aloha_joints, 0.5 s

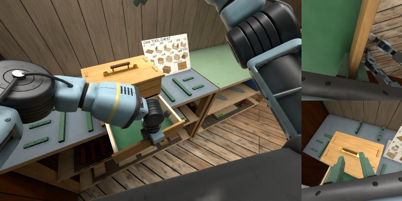R joints 118 12 -47 45 78 -89 -15, 663 -104 531, 46 51 -72, 74 -67 0, 34. L joints 112 -7 -121 90 99 -58 17, 374 -80 58, 0 0 -100, -97 -26 0, 12. Torso joints 491. Base. Head -13 45. Camera 129 -18 576, 69 -16 -71, -22 -98 0
[1.955, -0.122, -2.109, 1.569, 1.733, -1.017, 0.298, 0.11, 2.051, 0.214, -0.823, 0.791, 1.355, -1.554, -0.257, 0.31, 0.491, 0.000, 0.000, 0.000, -0.224, 0.786]

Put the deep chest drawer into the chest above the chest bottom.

[1.957, -0.120, -2.113, 1.549, 1.716, -1.028, 0.287, 0.00, 2.048, 0.216, -0.823, 0.796, 1.355, -1.554, -0.255, 0.31, 0.491, 0.000, 0.000, 0.000, -0.222, 0.785]
